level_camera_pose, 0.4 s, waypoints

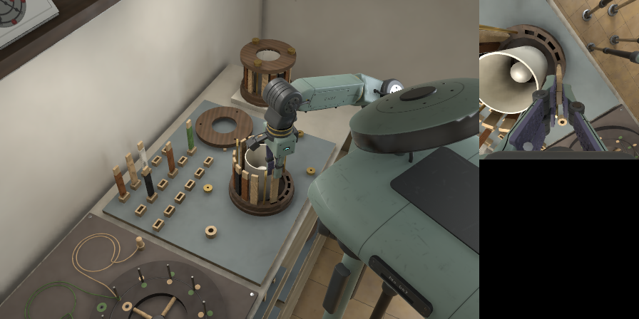R 95 867 798, 0 100 0, 38 0 -93, 7. Base. Camera 1916, 0 72 70, 100 0 0
R524717449500600500538500407007 B500500500

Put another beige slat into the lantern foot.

R524718449500600500538500407000
